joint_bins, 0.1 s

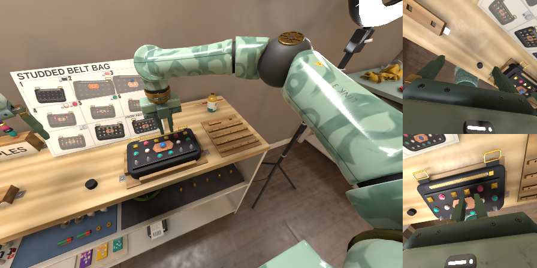R joints 116 13 -106 75 137 -99 89, 569 -53 948, -1 0 -100, -1 -100 0, 21. L joints 104 47 -73 84 143 -139 112, 563 309 1020, 0 0 -100, 35 -94 0, 110. Torso joints 244. Base. Camera 184 -29 1282, 67 -27 -70, -37 -93 0

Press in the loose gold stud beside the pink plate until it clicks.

127 126 128 126 127 128 127 48 128 128 128 128 128 128 128 255 128 128 128 128
